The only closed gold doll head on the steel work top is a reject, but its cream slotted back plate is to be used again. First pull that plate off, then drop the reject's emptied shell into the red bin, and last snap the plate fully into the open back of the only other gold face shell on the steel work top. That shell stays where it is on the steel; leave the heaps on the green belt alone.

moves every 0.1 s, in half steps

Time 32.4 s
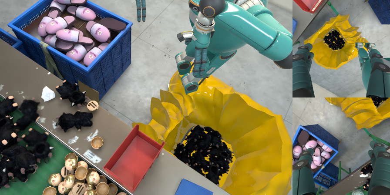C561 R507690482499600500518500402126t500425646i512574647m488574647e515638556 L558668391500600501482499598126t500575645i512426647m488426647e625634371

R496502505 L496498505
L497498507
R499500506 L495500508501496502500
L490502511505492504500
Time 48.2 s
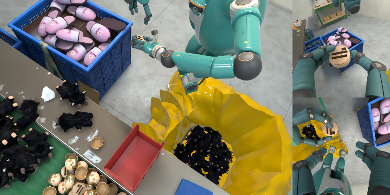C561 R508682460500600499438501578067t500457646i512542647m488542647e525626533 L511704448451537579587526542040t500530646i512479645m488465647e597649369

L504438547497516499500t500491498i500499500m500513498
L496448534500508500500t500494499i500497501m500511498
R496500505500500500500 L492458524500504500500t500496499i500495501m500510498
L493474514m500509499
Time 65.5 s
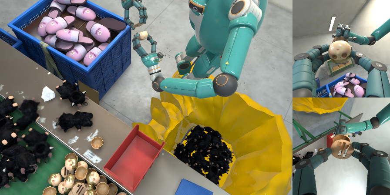C561 R505690455535545418565426487044t500470644i512532646m488531646e519692564 L513697444463453580576535555044t500529645i512468646m488469646e592684373

hold
hold
R497500507509510480500e496492505 L482502498494494499500
R497500507518522458500 L465504490490486499500
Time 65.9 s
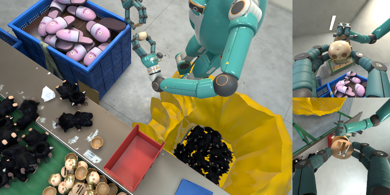C561 R505690455535546418557420480044t500470644i512532646m488531646e519691564 L510698442461455580574536557044t500529645i512468646m488469646e592684372

R496500505526534438500 L449506480484480501500
R496502505534542423500 L439508475480474499500
R497500507537548414500e495482510 L433506470477470498500
R497500507538548411500 L432504468477470498500
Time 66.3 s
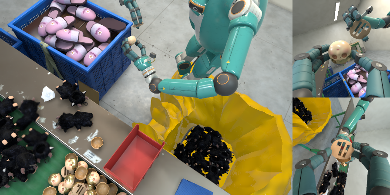C561 R505690455535546418494414449044t500470644i512532646m488531646e518688566 L497700436445467577562545564044t500529645i512468646m488469646e591682372

R496500505537548414500 L435502466477470498500
R498502504537548414500 L440504463479470497500
R499500506538548411500e493480512 L442500459478468495500
R497500507538548411500 L443500456478468495500
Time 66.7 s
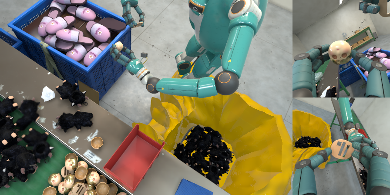C561 R505690455535545418429456445044t500470644i512532646m488531646e517685568 L484700426428480567548555568044t500529645i512468646m488469646e591680372

R499500506537548414500 L447498451480470494500
R499500506537546414500 L449498447480470494500
R499498506532540427500 L454494444480470494500e502484496
R496502505526532445500 L458496442480470491500
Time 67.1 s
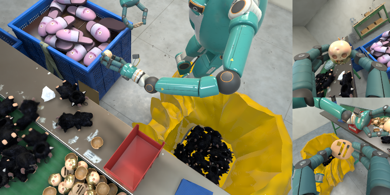C561 R505690455535546418406517470044t500470644i512532646m488531646e516681569 L473700413414493551536564568044t500529645i512468646m488469646e591677371

R497500502526526467500 L461494440480468491500
R498500497528522484500e487448494 L467496438480468491500
R500498493529518493500 L471494433481470489500
R496500493528518496500 L474494431482470488500
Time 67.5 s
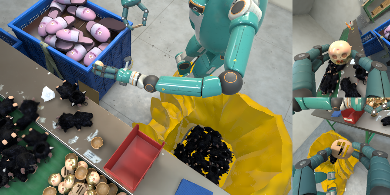C561 R505690453528558424406533490044t500470644i512532646m488531646e513671568 L466700397405506531525571565044t500529645i512468646m488469646e593677370

R496498493528518496500 L479492430482468488500
R496500493530518495500 L485496429484468486500
R496500493530518495500 L492494424483470485500
R498498494528518496500 L498494423484470482500
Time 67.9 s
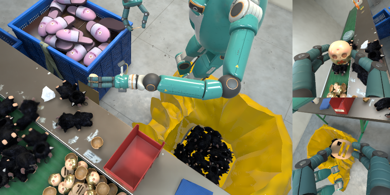C561 R505690451521573435408536511044t500470644i512532646m488531646e512660561 L464698380402518508519577561044t500529645i512468646m488469646e596686372

R498498494528518496500 L504494426486470483500
R496500493530518495500 L510496427486470483500
R496500491530518495500 L516492425487470480500
R496500493528520496500 L522494427489470479500
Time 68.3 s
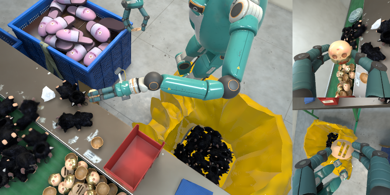C561 R505690448516586451412535532044t500470644i512532646m488531646e514650551 L467698362407532484517580557044t500529645i512468646m488469646e596688373

R496500493528520496500 L528494429489472479500
R496500493527518494500 L534496435490474478500e507468488
R498500494526514495500 L540496436494472476500
R496500498519510497500 L545500440494474473500
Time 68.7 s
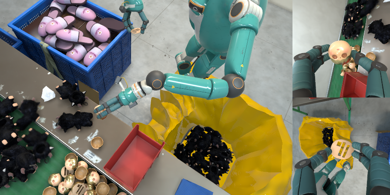C561 R504690446514593467418530549044t500470644i512532646m488531646e517644539 L476698346419545464520581556044t500529645i512468646m488469646e598682370

R497500499513508499500 L553502442494474473500
R498500501509506499500 L558506446497476473500
R497500502504504500500 L561510451500476471500
R496500505 L564518456502476470500
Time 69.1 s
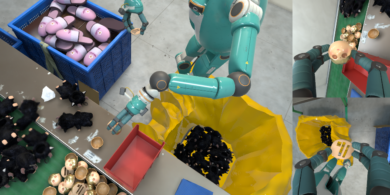C561 R504690446513595472421527554044t500470644i512532646m488531646e519643533 L490701332438560450526576559044t500529645i512468646m488469646e600676368

L567530459503478472500
L566546462505480471500
L553566468505484475500
L539582475504488481500e501516502
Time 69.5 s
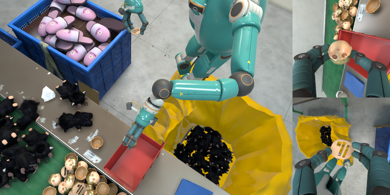C561 R504690446513595472421527554044t500470644i512532646m488531646e519643533 L504713323458572445532569565044t500529645i512468646m488469646e602674368

L524596482501492487500e496528505
L511598491500496493500
L502588496
L501578502499500498500
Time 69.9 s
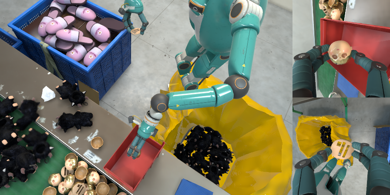C561 R504690446513595472421527554044t500470644i512532646m488531646e519643533 L507734320463574445533567567044t500529645i512468646m488469646e601682369

L500560504499500498500
L499542506
L499520503
L499506506499502498500
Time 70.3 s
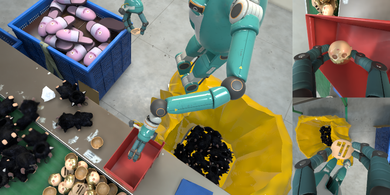C561 R504690446513595472421527554044t500470644i512532646m488531646e519643533 L508742320463575444534566567044t500529645i512468646m488469646e601687371

hold
L496496505
Lt500470489i500528491m500526492
Lt500489497i500510498m500509498
Lt500501500i500499500m500499500
Lt500502500i500498500m500498500
Rt500539482m500466487 Lt500502500i500497500m500497500
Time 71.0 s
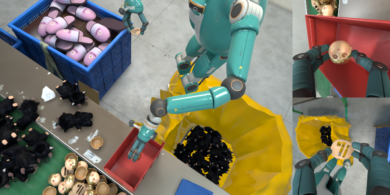C561 R504690446513595472421527554044t500470644i512532646m488531646e519643533 L507742320463575445534566566049t500533645i512465646m488467646e601687371

Lt500503500i500496500m500496500
Lt500510500i500492500m500491500
Lt500509500i500495500m500493500
hold
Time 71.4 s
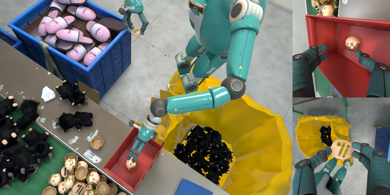C561 R504690446513595472421527554044t500470644i512532646m488531646e519643533 L507742320463575445534566566064t500541645i512459646m488460646e601687371

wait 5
L498496504
hold
L498496504
hold
hold
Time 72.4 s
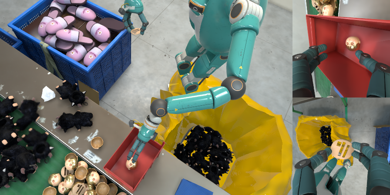C561 R504690446513595472421527554044t500470644i512532646m488531646e519643533 L507742320463575445534566566066t500542645i512459646m488459646e601687371

L497474507
L494448513501500502500
L487424528503504505500
L479410542506512506500
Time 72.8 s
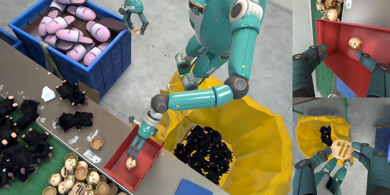C561 R504690446513595472421527554044t500470644i512532646m488531646e519643533 L507732323461575446534566567066t500542645i512459646m488459646e602683369

L476408556505518504500e513452487
L474416567507522503500
L474424578508526502500
L479434585508528502500
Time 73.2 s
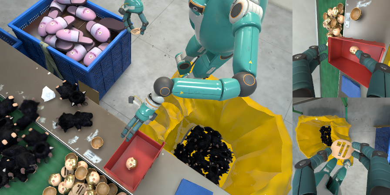C561 R504690446513595472421527554044t500470644i512532646m488531646e519643533 L502714336451576457543564564066t500542645i512459646m488459646e605673367

L484440594508530502500
L489448597510530501500
L494456601512530500500
L501460604513532499500
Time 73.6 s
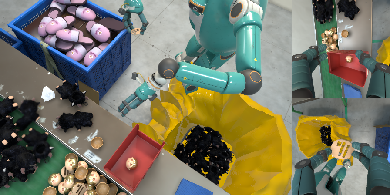C561 R504690446513595472421527554044t500470644i512532646m488531646e519643533 L500703357443578475556560558066t500542645i512459646m488459646e607668366

L508468604513530499500
L514474603516528499500e515482497
L520478604519526500500
L525478605520526501500
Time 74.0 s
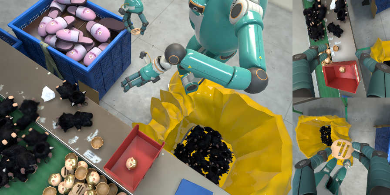C561 R504690446513595472421527554044t500470644i512532646m488531646e519643533 L504697379440580497568553551066t500542645i512459646m488459646e610665366

L528482606522524500500
L530484602524520501500
L532486601527514501500
L533486603528512503500
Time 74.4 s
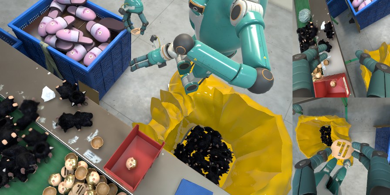C561 R504690446513595472421527554044t500470644i512532646m488531646e519643533 L512694401440578520574545549066t500542645i512459646m488459646e615665365

L530486605531510504500
L525484605535506506500
L514486606537502505500
L501488604535500506500
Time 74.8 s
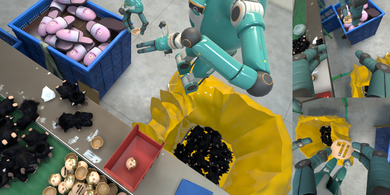C561 R504690446513595472421527554044t500470644i512532646m488531646e519643533 L518690424438567541575534556066t500542645i512459646m488459646e616671366

L487490590528500506500
L476492570520498506500
L472494549515498505500
L477494534510498505500
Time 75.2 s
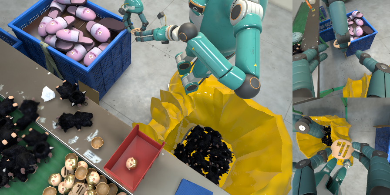C561 R504690446513595472421527554044t500470644i512532646m488531646e519643533 L514688439435557551573528563066t500542645i512459646m488459646e609678367

R496500505499500498500 L486498519
hold
L496500505
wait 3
L496502505
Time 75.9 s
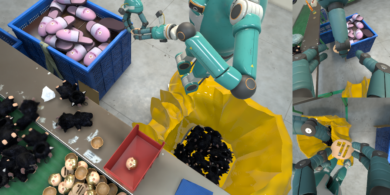C561 R504690446514595472421528554044t500470644i512532646m488531646e519643533 L513688441434555552572527564066t500542645i512459646m488459646e607680368

hold
L496502505
hold
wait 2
R497500507 L485506517t500499500i500501500
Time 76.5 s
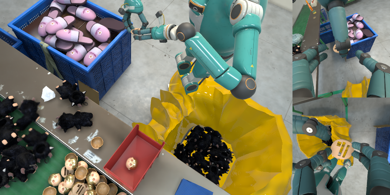C561 R504690446514595472421528554044t500470644i512532646m488531646e519643533 L513688441434555551572527564066t500542645i512459646m488459646e607680368

L474510526m500501500
L472510527t500493500i500505500m500505500
L476508522t500499500i500501500m500501500
L480508520
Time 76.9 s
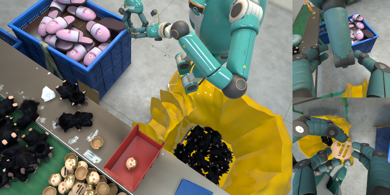C561 R504690446514595472421528554044t500470644i512532646m488531646e519643534 L508690445434555551572527563060t500539645i512462646m488462646e600683370

L485506517i500499500m500499500
hold
hold
hold
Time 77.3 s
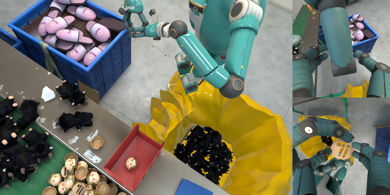C561 R504690446514595472421528554044t500470644i512532646m488531646e519643534 L507691447434555551572527563062t500541645i512461646m488461646e598684371

L498502504501502497500
L499504506503504493500t500499500i500501500
L499502506501504494500t500495500i500504500m500504500
Lt500499500i500501500m500500501
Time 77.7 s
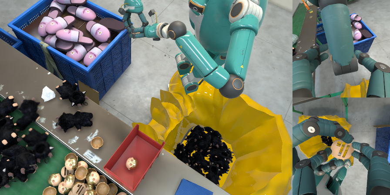C561 R504690446514595472421528554044t500470644i512532646m488531646e519643534 L507691446437556554575524562058t500538645i512463646m488462646e598684371

Lt500493500i500505500m500506500
Lt500501500i500499500m500499500
Lt500495501i500505500m500505500
Lt500496500i500505500m500505500
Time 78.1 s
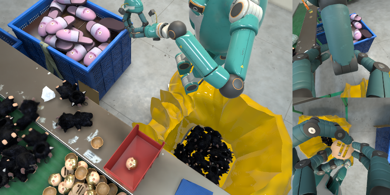C561 R504690446514595472421528554044t500470644i512532646m488531646e519643534 L507691446437556554575525562052t500535645i512466646m488465647e598684371

hold
Lt500499500i500501500m500501500
Lt500494499i500503499m500503499
Lt500487497i500508498m500508498
Rt500539484 Lt500484496i500511498m500511498
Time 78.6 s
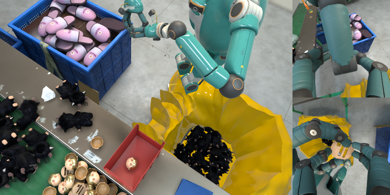C561 R504690446514595472421528554044t500470644i512532646m488531646e519643533 L507691447437556554575525562044t500532645i512471646m488468646e598684371

Lm500511498
Lt500484496i500507499m500515497
Lt500489498i500501500m500512498
Lt500492499i500497501m500509499
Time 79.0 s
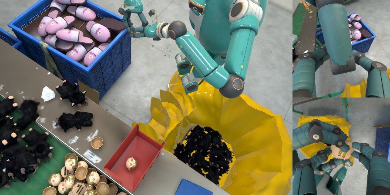C561 R504690446513595472421528554045t500470645i512532646m488531646e519643533 L507691447437556554575524562038t500530645i512480644m488468646e598684371

Lt500495499i500495501m500507499
Lt500496499i500495501m500506499
Rt500521494i500481495m500482495 Lt500497499i500495501m500505499
Rt500501500i500499500m500499500 Lt500498500i500496501m500504500
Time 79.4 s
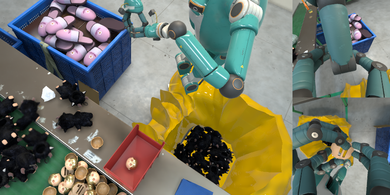C561 R504690446513595472421527554045t500469645i512532646m488531646e519643533 L507691447437556554575524562043t500531645i512475646m488468647e598684371

Rt500499500i500501500m500501500 Lt500496500m500505500
Rt500498500i500502500m500502500 Lt500492499i500502500m500507499
Rt500497500i500503500m500503500 L496500505t500490498i500504499m500508498
Rt500495500i500504500m500504500 Lt500491498i500503499m500507498
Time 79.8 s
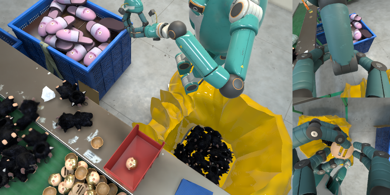C561 R504690446514595472421528554051t500466645i512535647m488534646e519643534 L507691446437556554575525562042t500531646i512474646m488468647e598684371

Lt500494499i500499500m500506499
Ri500502500m500502500 Lt500497499m500505499
R496496505t500498500m500502500 Lt500498500i500497501
R495490508t500498500 Lt500498500i500497501m500504500
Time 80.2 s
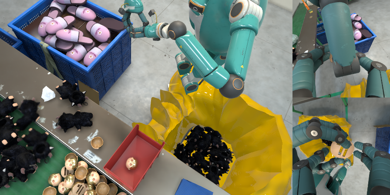C561 R504690446514595472421528554058t500462645i512538647m488537646e519643533 L507691446437556554574525562043t500531645i512474646m488467647e598684371

R492482513 Lt500498500
R484478520e501482509
R476476530
R464474540 Lt500498499i500499500
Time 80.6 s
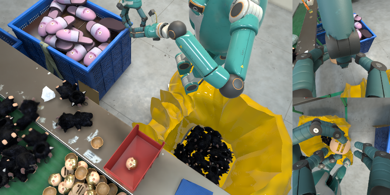C561 R502685449513595472421527554060t500461645i512538647m488538646e519640536 L507691446437556554575525562044t500531646i512472647m488467647e598684371

R455484548 Lm500503499
R448494553
R450504551 Lt500497500i500501500m500506499
R457508544 Lt500493499i500504499m500508499
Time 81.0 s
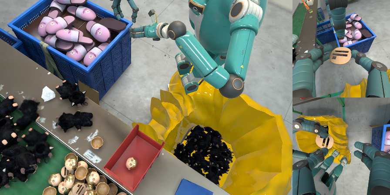C561 R492683458514595471421528554060t500461645i512538647m488538646e517640541 L507691446437556554575525562045t500531645i512471647m488467647e598684371

R470510531 Lt500489498i500506499m500511498
Lt500490498m500510499
Lt500494499i500501500m500508499
Lt500496499i500498500m500507499
